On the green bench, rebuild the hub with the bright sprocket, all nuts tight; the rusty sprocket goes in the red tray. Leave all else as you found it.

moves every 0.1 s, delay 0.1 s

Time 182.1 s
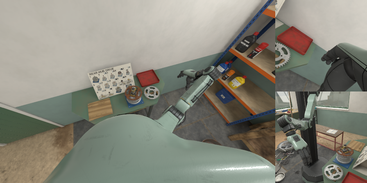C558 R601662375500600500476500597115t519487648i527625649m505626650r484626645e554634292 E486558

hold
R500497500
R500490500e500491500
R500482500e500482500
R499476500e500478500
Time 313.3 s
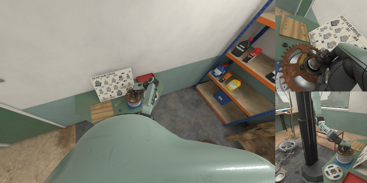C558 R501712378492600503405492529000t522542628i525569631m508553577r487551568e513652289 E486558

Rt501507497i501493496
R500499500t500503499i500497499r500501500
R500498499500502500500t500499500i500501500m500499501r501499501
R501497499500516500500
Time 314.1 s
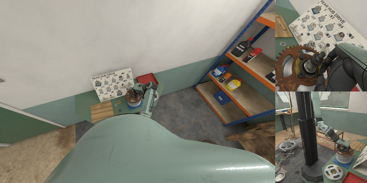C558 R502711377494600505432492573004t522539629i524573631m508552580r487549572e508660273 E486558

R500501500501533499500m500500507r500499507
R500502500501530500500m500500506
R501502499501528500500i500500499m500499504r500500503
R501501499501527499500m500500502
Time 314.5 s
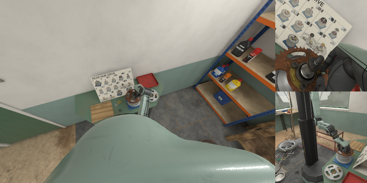C558 R502712377497600507472492596005t522539628i524574631m508552588r487548579e503663260 E486558

R500501499501523499500m500500501r500500501
R499501500501513499500
hold
hold
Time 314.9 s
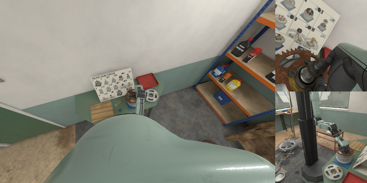C558 R502712377500600508493492599005t522539629i524574630m508552589r487548579e502663257 E486558

hold
R500500500500499500500t500502500i500498500
R500500500500498500500t500505500i500495500
hold
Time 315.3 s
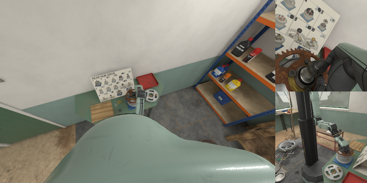C558 R502712377500600508491492599002t522541628i524572630m508552589r487548579e502663257 E486558

R500500500500498500500i500495500
R500500500500492500500t500499499i500499499
R500500500500486500500t501503498i501496498m500500498r500500498
R500500501500480500500t501506497i501493496m500500496r500500496
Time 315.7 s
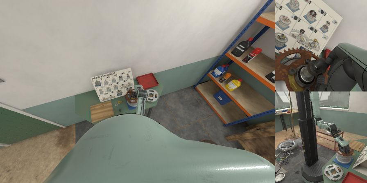C558 R502712377499600508480492598000t522543628i524571631m508552589r487549579e503663258 E486558

R500500501500475500500t501507497i502492496
R500500501500472501500t501508496i502491495m500500496r500500496
R500500501499470500500m500500496r500500497
R499500501499467500500m500500496r500500497
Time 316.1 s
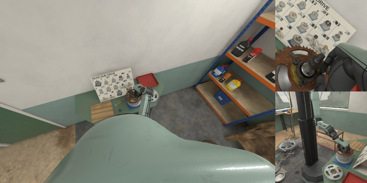C558 R502712377496600507442492581000t523543628i525570631m508552583r487549574e506661268 E486558

R499500501500464500500m500500496r500501497
R499500501500461500500
R498500501500461500500m500500496r500501497
R499500500500475500500
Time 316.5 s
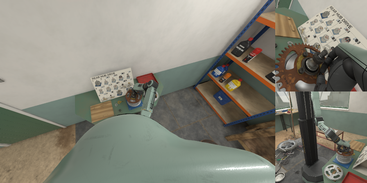C558 R501712378493600504407492536000t522543628i525570631m508552579r487550571e513654287 E486558

R499500500499491500500m500501497r500501497
hold
hold
R500499500t500507497i501493496r500501500
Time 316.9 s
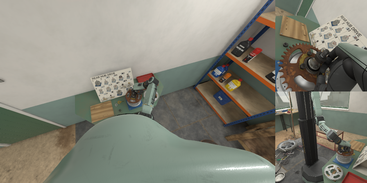C558 R501712378492600502404492528000t522543628i525570631m508553576r487551568e514652290 E486558

R500497500500504500500t500503499i500497499
R500497499501518500500t500499500i500501500r500500501
R501496499501533500500r500499500
R501498497500538500500t500499500i500502500
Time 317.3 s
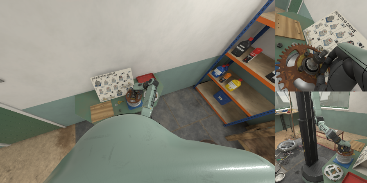C558 R502711377493600504415492552001t522542628i524571631m508553576r487551568e511656281 E486558

R500499498500537500500t500498500i500503500m500499502r500499502
R500501499501536500500m500499507r500499506
R501502500501533499500r500498507
R501502500501529499500m500500507r500499507
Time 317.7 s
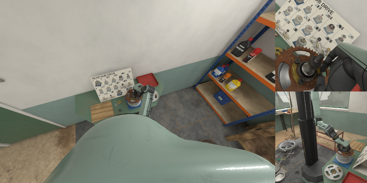C558 R502711377496600506453493588004t522540628i524573631m508552582r487549573e505662265 E486558

R501501499501527499500i499500500m500500507r500499505
R500501498501527500500r500500504
R500501499501523500500
R500501500501512499500m500500502
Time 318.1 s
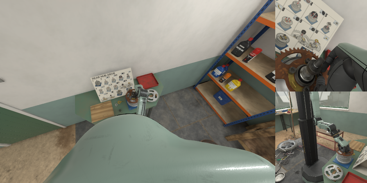C558 R503712377499600508490492599004t522540628i524573631m508552588r487548579e502663257 E486558

hold
hold
hold
R500500500500499500500t500502501i500497500
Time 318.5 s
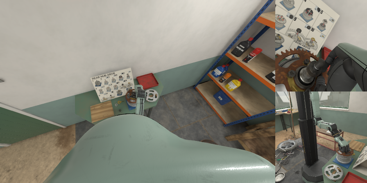C558 R502712377500600509493491599004t522540628i524573631m508552590r487548579e502663257 E486558

R499501500t500504501i501495500
R500501500499498500500t500504500i501495500
R500500500499497500500t500504500i501495500
R500500500500493500500t500502498i500497498m500501499
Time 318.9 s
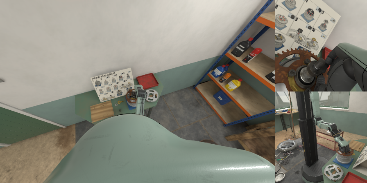C558 R502712377500600508490492599000t522542629i524570632m508552590r487548579e502663257 E486558

R500500500500487500500i501496497m500500497r500500498
R500501500500480500500t501502498m500500496r500500497
R500500501500474500500m500500496r500500496
R500500501500472500500t501503499m500500496r500500497
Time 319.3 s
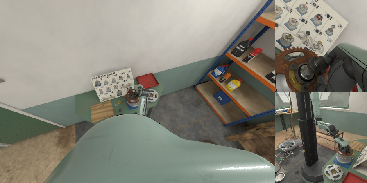C558 R502712377498600508462492592000t523542628i525570631m508552586r487548576e504662262 E486558

R499500501500470501500t500505498i500494497m500500496r500500497
R499500501500467501500m500500497r500501497
R499501501500464500500t501506498i501493497m500501497r500501497
R499501501499461500500t501507497m500501497r500501497
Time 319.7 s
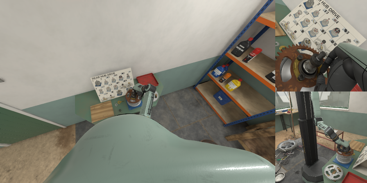C558 R502712377494600506422492562000t522542628i524570631m508553581r487549572e509658276 E486558

R499501501499461500500i502492496m500501497
R499500501500475500500t501508497i502491496r500501498
R499500500500491500500t501509496i502491495m500500498r500501498
hold
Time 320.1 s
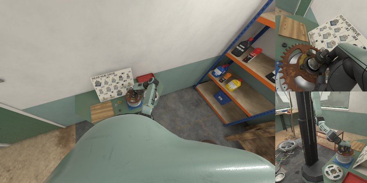C558 R501712377492600503405492528000t523542629i525569631m508554578r487550570e513652289 E486558

Ri501491495m500500498r499501498
Rt501507497i501493496
R500499500t500503499i500497499m500501500r500500501
R500498500500502500500t501500500i501500500m500500501
R501497499500516500500t500499500i500501500
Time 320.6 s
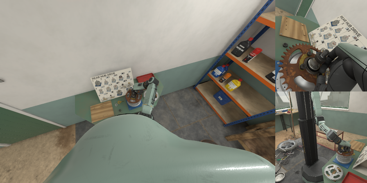C558 R501712377492600502405492529001t522542629i525569631m508554577r486551569e513652289 E486558

R501497499500533499500t500499500i500502500
R501499498500538499500t500497500i499504500m500499503r500499502
R500499498501537500500t500498500m500499507r500498505
R500500499501535500500m500499508r500499506
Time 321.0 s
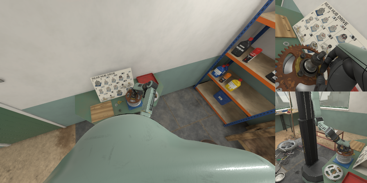C558 R502711377494600505427493568004t522540629i525572631m508553579r487550571e508660273 E486558

R501501500501533500500m500500507r500499506
R501502500501530500500m500500505r500499505
R500502499501527499500
R500502498501526499500m499500502r500500502
